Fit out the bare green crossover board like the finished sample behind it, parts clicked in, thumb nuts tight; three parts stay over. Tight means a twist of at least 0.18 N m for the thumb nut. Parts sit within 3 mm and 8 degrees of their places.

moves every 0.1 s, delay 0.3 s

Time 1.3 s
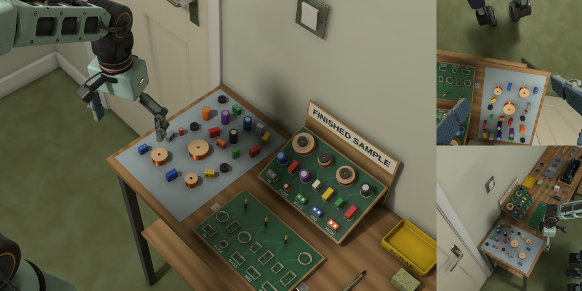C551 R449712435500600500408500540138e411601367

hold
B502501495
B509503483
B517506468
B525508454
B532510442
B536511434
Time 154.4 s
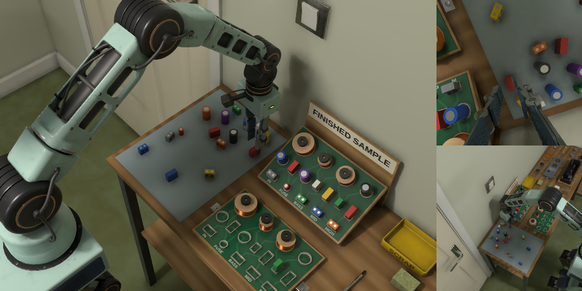C551 R520767473499600499442500581028e468640430

R501506500
R501512500501500500500
R500517500
R500517500
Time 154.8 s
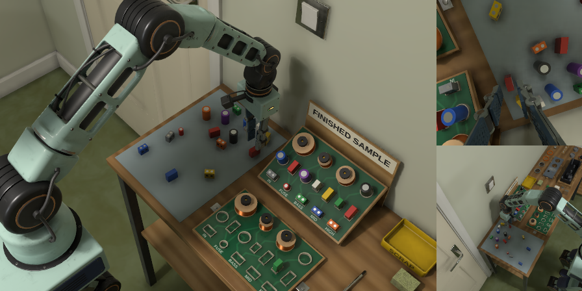C551 R520767473499600500442500581028e469641430

R500514500
R500509500500500500472
R500505500
hold
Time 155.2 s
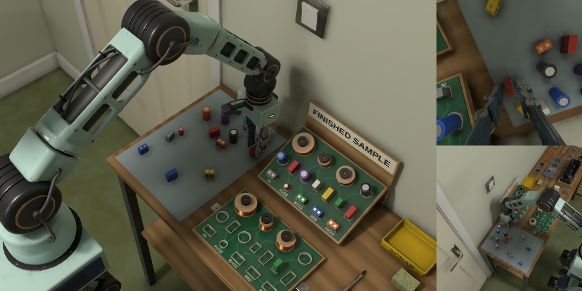C551 R520775473499600500442499581028e471645431

hold
hold
hold
R500498500
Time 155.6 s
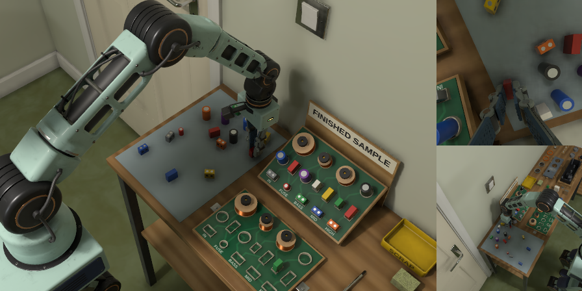C551 R520776473499600500442499581013e471646432

R500490500
R500479499
R500466494
R502458486
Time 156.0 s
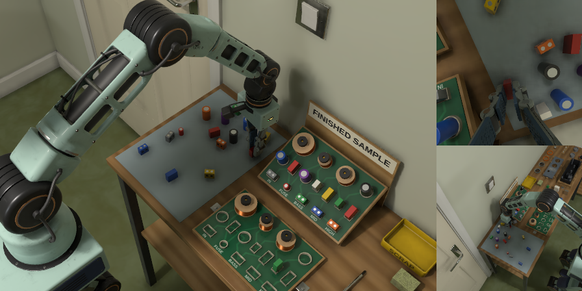C551 R520776473499600500442499581013e471646432

R505461471500499500500
R508470456
R509483446500498501500
R510494441499498501500
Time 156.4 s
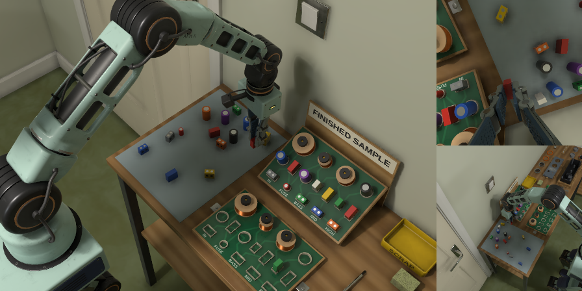C551 R521761469500600501442499581013e468637427

R510500442499498500500
R510501440499498500500
R510500441
R510500441499498500500
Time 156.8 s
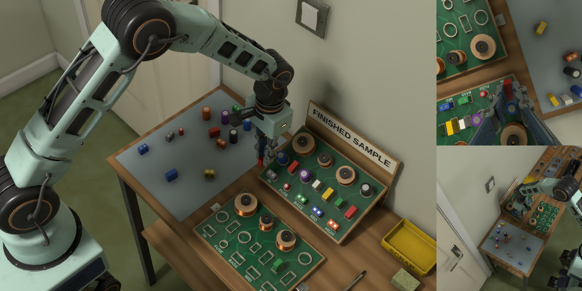C551 R524754445499600501439499579013e467626414

R510500443
R510500441500498500500
R510500440500498500500
R510501442499498500500
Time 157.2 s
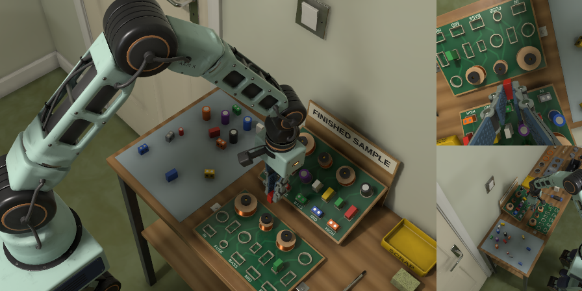C551 R528754420500600501437499578013e469622401

R509504445
R508510452499499500500
R506522466
R504532481500499500500
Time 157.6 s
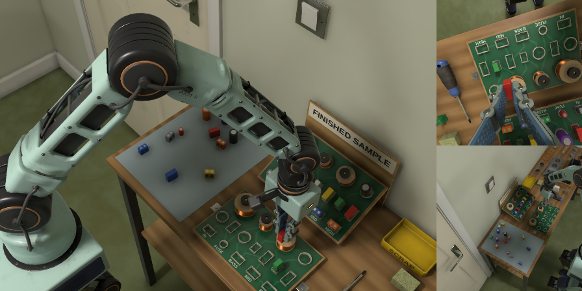C551 R532755394499600501435499576013e471621387

R502532492
R500524497
R499512500
hold
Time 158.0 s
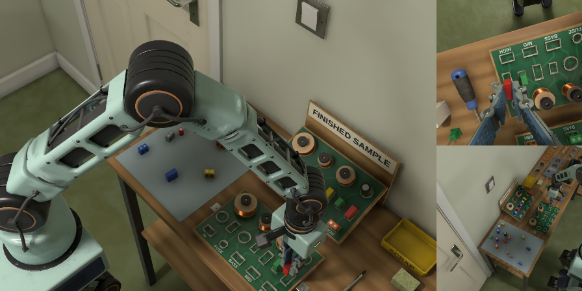C551 R534765381499600501434498575013e477626380

hold
hold
R500501500
R500502500500500499500
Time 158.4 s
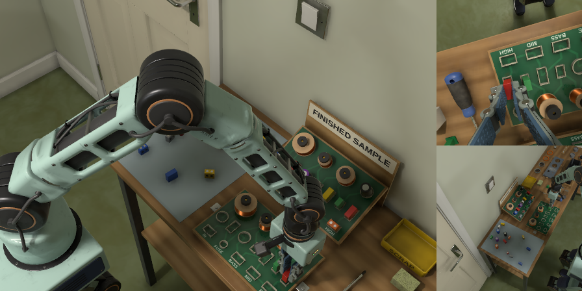C551 R534770381499600501434499575013e481630379

R500504500
R500505500
R500505500
R500505500
R500506500
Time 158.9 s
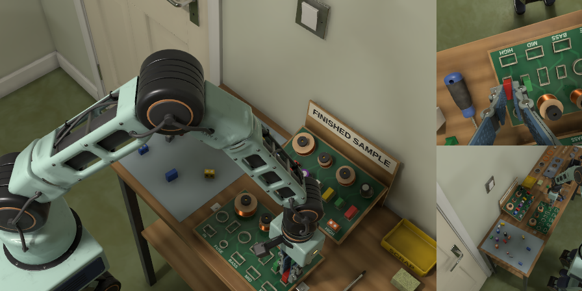C551 R534771381500600501434500575013e481630380

R500506500
R500509500
R500510500
R500500500
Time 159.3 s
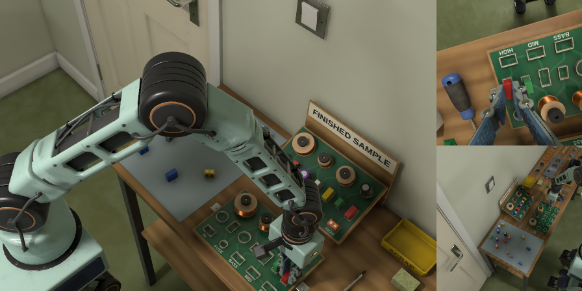C551 R534773381500600501434500575013e482631380

hold
hold
hold
hold
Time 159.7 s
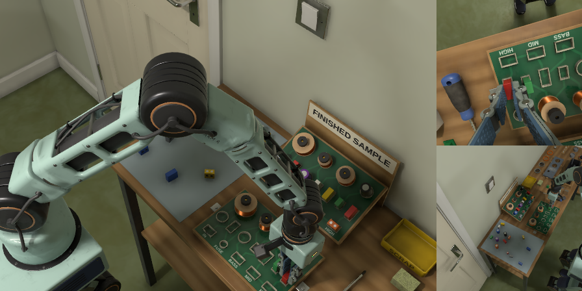C551 R534773381500600500434500575013e482632380

hold
R500500500500500500510
R500500500500500500506
hold
hold
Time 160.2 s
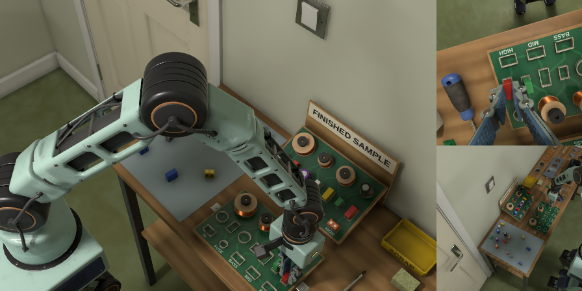C551 R534773381500600500434499575013e482632380

R500498500
R500490500
R499481501
R497477505
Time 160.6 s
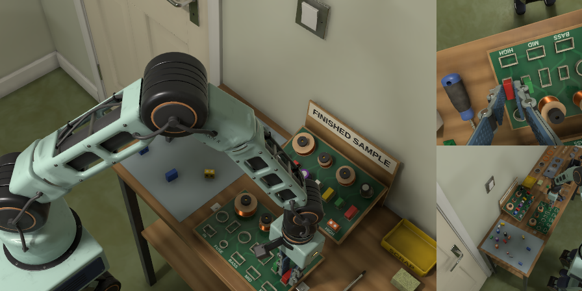C551 R534773381500600500434500575019e482632380

R492481513500500500509
R484489528
R475497542
R470500551
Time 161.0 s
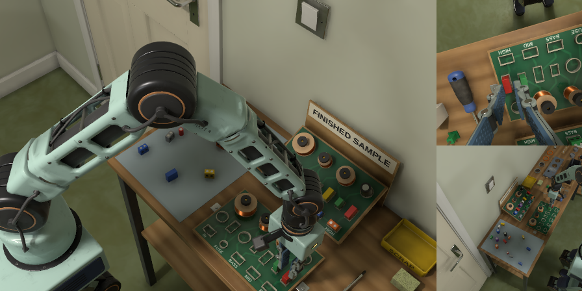C551 R533765382500600500434500575019e478627380

R467500556
R467500556
R467500555
R466500556
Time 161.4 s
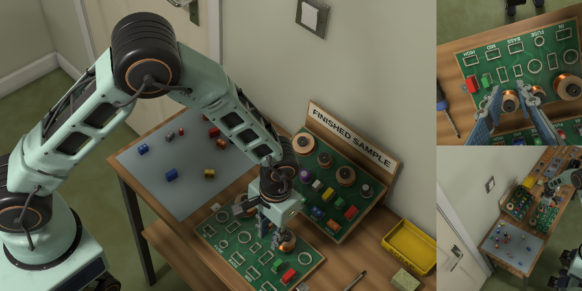C551 R522763401500600500434500575028e472622390

R467500555
R467500556
R467500555
R466500557
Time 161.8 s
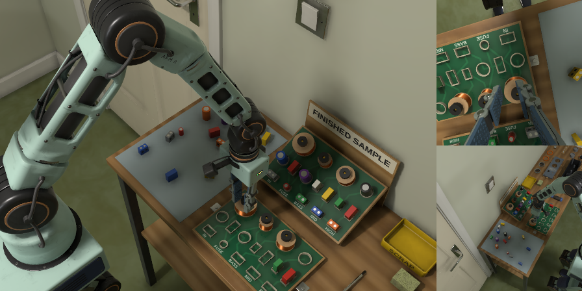C551 R508763426500600500434500575028e465620404

R467500555
R467500556
R467500556
R466500556
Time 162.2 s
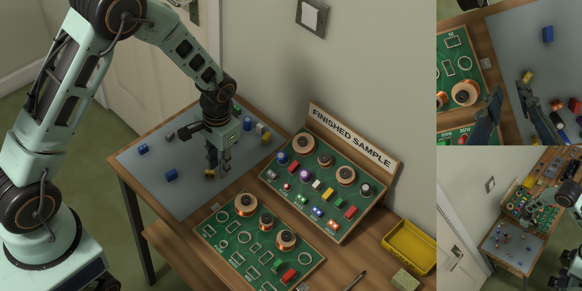C551 R494763450500600499434501575028e456620418

R467501556
R469503552
R474505544
R482509529
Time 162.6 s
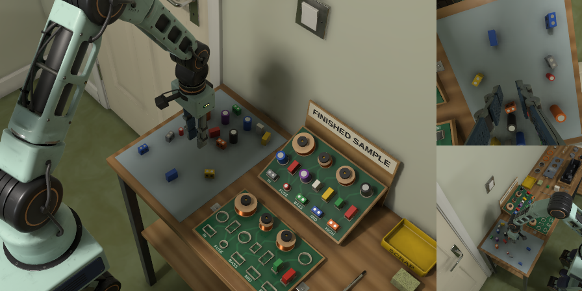C551 R480763475500600499434501575028e447623430

R490511516
R498507506
hold
hold
